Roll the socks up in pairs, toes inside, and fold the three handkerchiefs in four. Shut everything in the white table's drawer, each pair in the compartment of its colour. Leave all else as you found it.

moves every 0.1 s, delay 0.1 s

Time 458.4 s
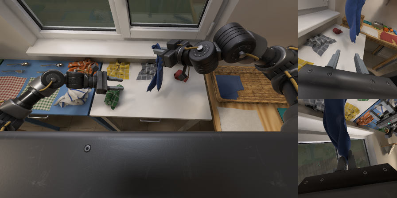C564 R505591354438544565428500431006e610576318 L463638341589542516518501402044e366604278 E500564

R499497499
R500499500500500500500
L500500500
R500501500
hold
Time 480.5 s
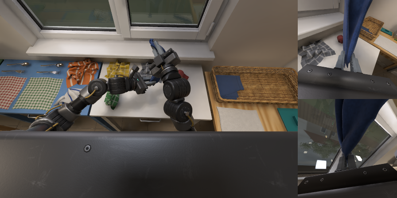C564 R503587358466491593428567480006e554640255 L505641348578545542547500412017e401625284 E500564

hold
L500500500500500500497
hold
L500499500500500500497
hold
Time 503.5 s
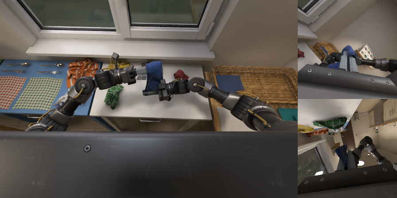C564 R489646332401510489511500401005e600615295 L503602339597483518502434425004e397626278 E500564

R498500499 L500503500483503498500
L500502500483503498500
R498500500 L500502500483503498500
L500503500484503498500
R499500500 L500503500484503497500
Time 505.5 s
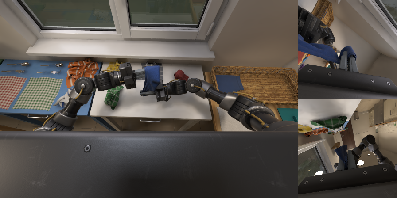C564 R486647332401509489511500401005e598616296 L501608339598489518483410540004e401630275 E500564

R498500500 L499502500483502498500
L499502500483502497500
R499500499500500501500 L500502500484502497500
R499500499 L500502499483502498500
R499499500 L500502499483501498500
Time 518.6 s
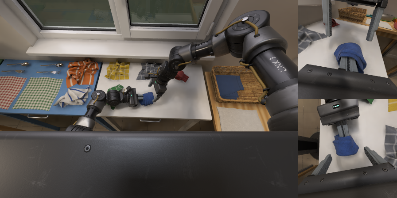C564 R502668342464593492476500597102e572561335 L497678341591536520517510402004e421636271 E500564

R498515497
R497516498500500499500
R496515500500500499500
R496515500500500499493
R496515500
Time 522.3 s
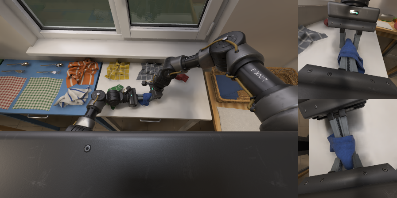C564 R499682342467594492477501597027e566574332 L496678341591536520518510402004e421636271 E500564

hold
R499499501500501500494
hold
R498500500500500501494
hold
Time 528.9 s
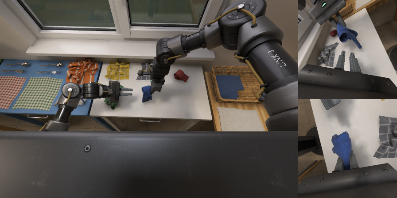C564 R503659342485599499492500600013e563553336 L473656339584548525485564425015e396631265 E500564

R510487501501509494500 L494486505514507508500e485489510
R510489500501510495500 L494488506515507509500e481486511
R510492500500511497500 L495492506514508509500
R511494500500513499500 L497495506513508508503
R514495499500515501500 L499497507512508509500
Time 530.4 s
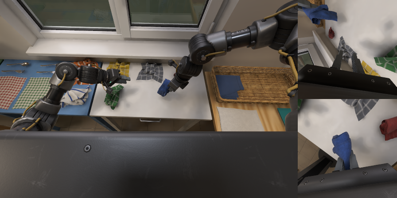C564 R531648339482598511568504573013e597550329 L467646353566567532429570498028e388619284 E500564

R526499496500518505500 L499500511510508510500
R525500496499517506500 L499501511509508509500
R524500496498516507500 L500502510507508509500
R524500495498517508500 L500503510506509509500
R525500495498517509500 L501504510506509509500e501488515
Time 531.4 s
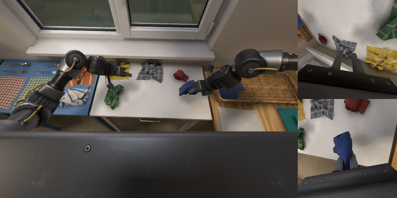C564 R558648334467592521594530519013e634555303 L468650365553578534417539540028e391610298 E500564

R524502494497516509500 L503509510506509509500
R524502495497516508500 L503509509506508509500
R523502495497516508500 L503510510506508509500
R521503495498516509500 L503510510506509509500
R520503495498516509500 L503510510505509508500
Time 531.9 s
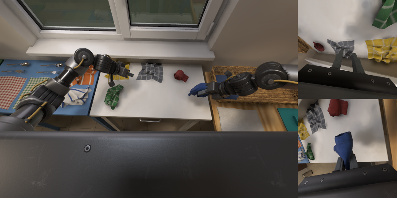C564 R570649332461588527590543492013e646558285 L469655369546582534420522555028e395608303 E500564

R519505495497516510500 L503512509504508507500
R518507495496515511500 L505513509503507507500
R516509495497514512500 L506514509503506507500
R515509495497513512500 L506515509503506506500
R512508495498511509500 L505513506502505504500
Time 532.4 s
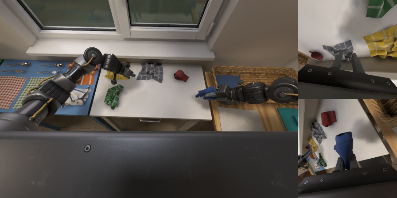C564 R581652329453581535572558463013e652559271 L472662375539586534428505569028e401607308 E500564

R509505497498508506505 L503508505501503503500
R504503499 L502504502
R501501500 L500501501
R500500500500500501500 L499501500501500500500
hold
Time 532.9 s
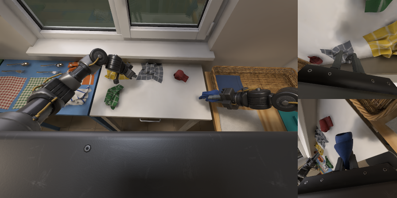C564 R585655327449577538562564454013e653560266 L474666377536587534431500573028e405607309 E500564

L500500499500500500500
hold
hold
hold
hold
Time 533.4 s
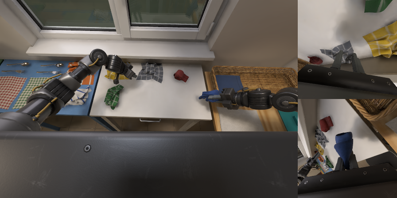C564 R585655327449577538561564454013e653560266 L473666377536587534431500573028e404607309 E500564

R500505500501500501500
R500512500502500503500
R500519500504500506500e497509506
R500522501505501507500
R496521504504501505500
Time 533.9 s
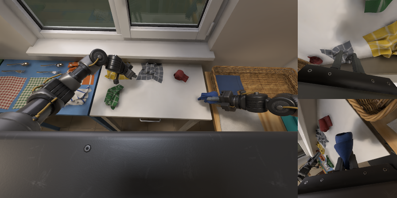C564 R585660327445573540559568456013e653563268 L473666377536587534431500573028e405607309 E500564

R491520507503500503500
R486516510502500502500
R483514512502500502500
R482513513
R482512513501501501500
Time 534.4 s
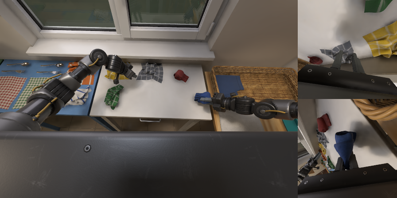C564 R579670332440567544554574460012e648572275 L473666377536587534431500573028e405607309 E500564

R482511513
R482511514501500501500
R482511513501500501500
R483511512
R486509510501500501500
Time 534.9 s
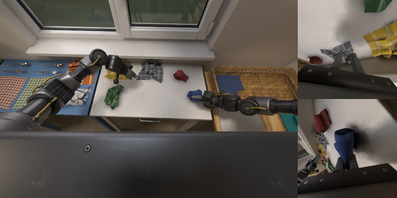C564 R569677340440565545552576461012e641580283 L473666377536587534431500573028e404607309 E500564

R490506507
R495503503
hold
hold
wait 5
R501494499498500498500
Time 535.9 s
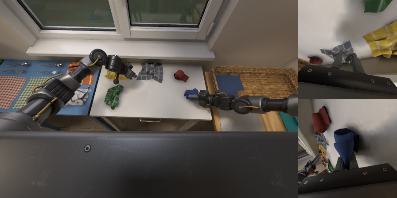C564 R565679342439565546552576462012e638584286 L473666377536587534431500573028e404607309 E500564

R503488498496500496500
R505482496494500494500e507477505
R507480495493500492500
R509479494492500490500
R511480492491500489500
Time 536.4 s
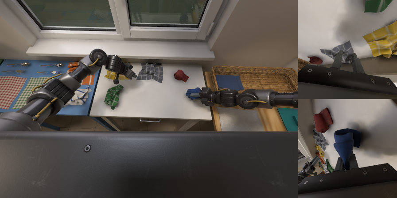C564 R567673341444571542557570457012e641575287 L473666377536587534431500573028e404607309 E500564

R514482491490500488500
R517485490490500487500
R519487489490500487500
R520489488490500487500
R520491488490500487500
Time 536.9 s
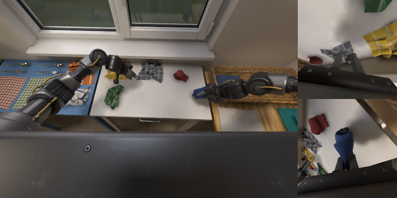C564 R574664336461587529570549448012e643563289 L473666377536587534431500573028e404607309 E500564

R520494489490500487500
R517500492490500487500
R513506495490500487500
R509513497490500487500e476498532
R504518499491500489500
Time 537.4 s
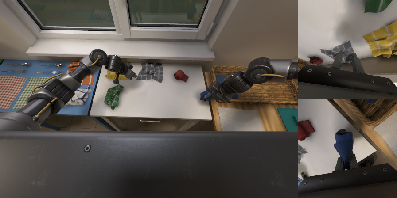C564 R584661331482597513578523441012e639557297 L473666377536587534431500573028e404607309 E500564

R496519504495500492500
R490518507497500496500
R487517509498500498500
R485516511
R485516511
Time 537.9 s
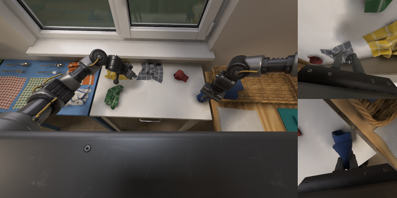C564 R583671333495600502580505440012e627562310 L473666377536587534431500573028e405607309 E500564

R484515512501500500500
R484515512502500502500
R484514512503500503500
R487512509503500503500
R491508506502500502500
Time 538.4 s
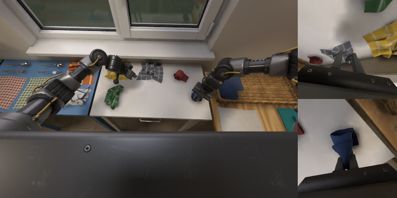C564 R574680340493600504580508440012e619569314 L474666377536587534431500573028e405607309 E500564

R496505503501500501500
hold
hold
hold
R499499499500500500540
R497496498500500500540
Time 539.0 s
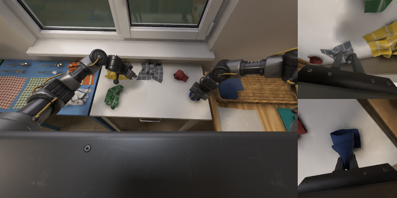C564 R572682342491599506579511440012e618571315 L473666377536587534431500573028e405607309 E500564

R496493498500500501540
R497490498500501501540
R498488498500502501540
R498487499500503501532
R499488499e503489501
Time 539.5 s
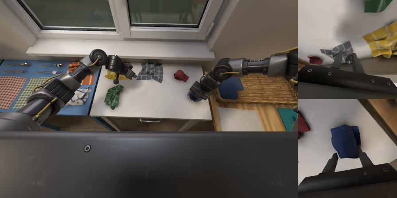C564 R570678341490599507578512439068e619569314 L473666377536587534431500573028e405607309 E500564

R500488500500502500500
R499488500500502501500
R499488500500502501500
R499488500500502501500
R499488500500502501500
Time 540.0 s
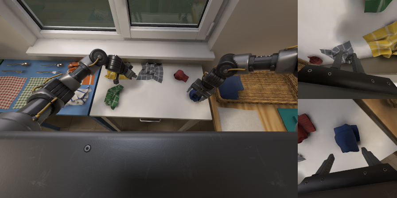C564 R570672340489599508576513436085e621564314 L474666377536587534431500573028e405607309 E500564

R500491500
R500494500500501500500
R500497500
hold
hold
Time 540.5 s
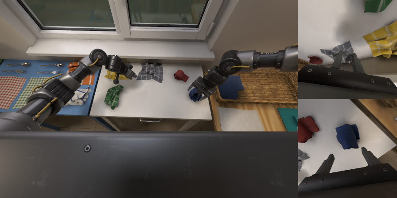C564 R570667341489599508574514434085e623561314 L473666377536587534431500573028e405607309 E500564

R496497502500505501497 L500500500
R492494505500510502500
R488492508500514503500 L500501500499501501500
R485491509500516504500 L500502500
R484492510499517504489 L501502501
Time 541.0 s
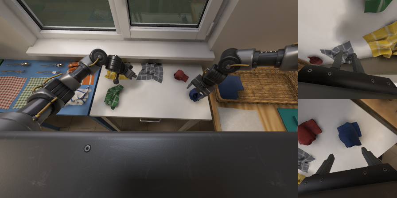C564 R568665342488599509567515427085e622561314 L473666377536587534431500573028e405607309 E500564

R484492510499518504484 L501501500499501501500
R484493510500518504500 L501501500
R484494511500518504495
R485495511500518504500e492500506 L500502501499501501500
R484495511500518504495 L500502501
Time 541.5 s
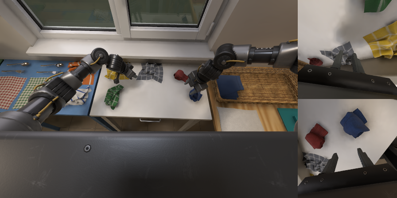C564 R558661348484598514535519408061e618562317 L474667378535588532433500574028e406606310 E500564

R484496511500518504500 L501501501
R484497511500518504494 L501502500500501501500
R484498511500518504500 L501502500499501501500
R483499511500518504497
R483500511499518504500 L501501501499501501500
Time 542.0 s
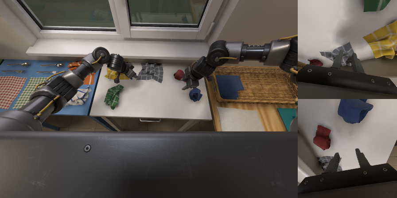C564 R550659354482596519501520402050e613564320 L474668378535589530434500575028e408605312 E500564

R483500511499518505497 L501502501
R483501512499518505500 L501502501499501501500
R483503511499518505496 L501502500499501501500
R483504511499518505500e485507506 L501501501499501502500
R483505511499518505497e485506506 L501502501
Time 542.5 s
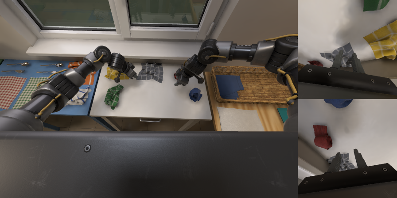C564 R541660360481595524467516407040e606568323 L475669378534590528435500576028e410604313 E500564

R483506512499518505500 L501502501499501501500
R483508512499518505497 L501503500499501501497
R482509512499518505500 L501502501499501501500
R483509511500518505497 L502502500499501502500
R482510512500518505500 L502502501
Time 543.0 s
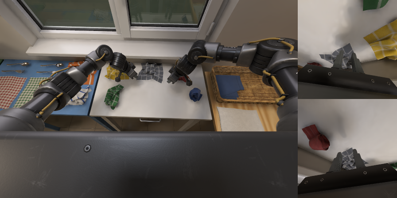C564 R532663367481594528437510423034e597574325 L475670379532591526437500577025e412603315 E500564

R482511512499517505496 L502502501499501501500
R482512512499517505500 L501502501499501501500
R483513511499517505500 L501502501499501501500
R486511509500514504500 L501501501499501501500
R491507506500510502500 L501501501
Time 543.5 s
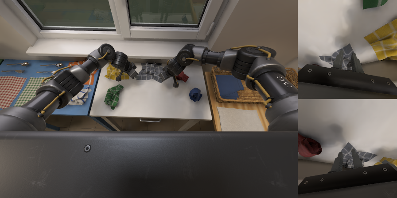C564 R522670373482593532415502448027e587582326 L476672379530592524438500578025e415602316 E500564

R496503503500505501500
hold
R500500500
hold
hold
R499504502 L501503501
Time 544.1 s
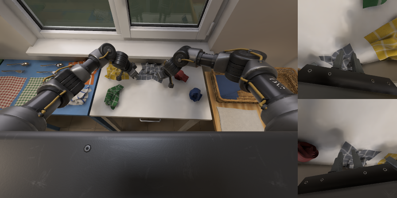C564 R520672375483593534410500456027e583584326 L476672380530593523438500579025e416602317 E500564

R498508504500501500500 L502508503
R497512506500502500500 L504512504
R497514507500502500500e488504500 L504514505500501501500
R497515507500502500500 L505515506
R497515506500502500500 L505514506
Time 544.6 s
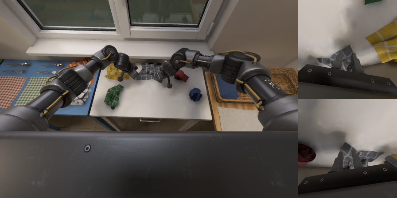C564 R519676377484593534410500457027e579587326 L477676381530593523439500579025e420602317 E500564

R497512505500502500500 L504512504
R498508504 L502508503
R499503502501501500500 L501503502
R500501500501501500497
hold
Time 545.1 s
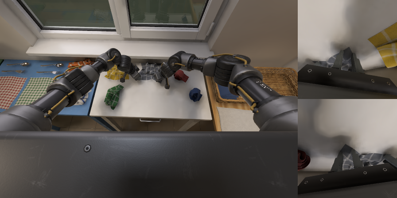C564 R517682380485593534408500460027e574590325 L479682383529593523439500579025e425602318 E500564

hold
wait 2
L500501500
R500501500500500500503
R500502500500500500495 L501502500500500500495
R500503501 L501502501
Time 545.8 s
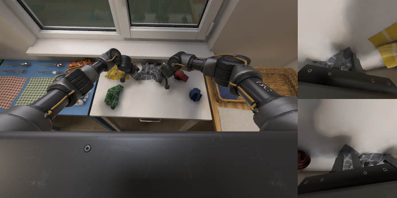C564 R517683380485593535408500461024e575590325 L480683384529593523439500579025e425602318 E500564

R500502501 L501502501
R499503500 L500502501500500500497
L500503500
hold
R499503501499499500495 L500504500500500500495
